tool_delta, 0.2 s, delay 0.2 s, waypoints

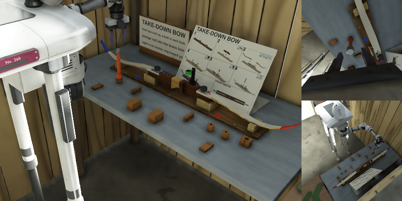R -156 648 1617, 1 100 2, 85 -2 53, 56. Base. Camera 1682, 1 53 85, 100 -1 0

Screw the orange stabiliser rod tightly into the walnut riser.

R514492499502498494500 B500500500
